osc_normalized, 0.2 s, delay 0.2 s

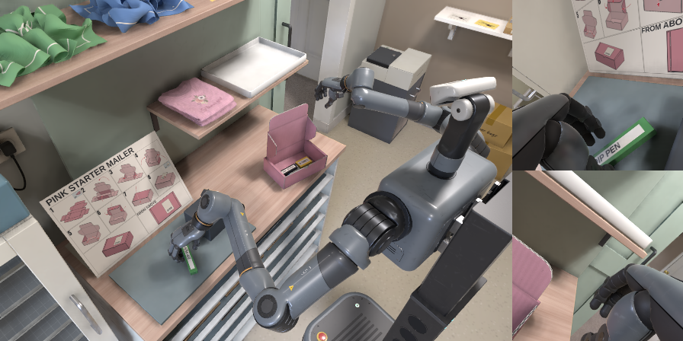R 631 -229 1096, 24 0 -97, 97 -6 24, 31, tips 17 23 124, 26 70 125, 6 70 125, -15 70 121. L 491 508 909, -1 1 -100, -25 -97 -1, 34, tips 17 -21 123, 26 -71 125, 6 -72 124, -15 -71 121. Base. Camera -167 750 1933, 55 -44 -71, -62 -78 0

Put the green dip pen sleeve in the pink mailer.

[0.000, 0.000, 0.000, 0.000, 0.000, 0.000, 0.35, 0.000, 0.000, 0.000, 0.000, 0.000, 0.000, 0.000, 0.000, 0.000, 0.000, 0.000, 0.000, -0.001, 0.000, -0.012, 0.000, 0.000, 0.000, 0.55, 0.000, 0.042, 0.000, 0.003, -0.021, 0.001, 0.000, -0.031, 0.001, 0.003, 0.012, 0.000, 0.000, 0.000, 0.000]
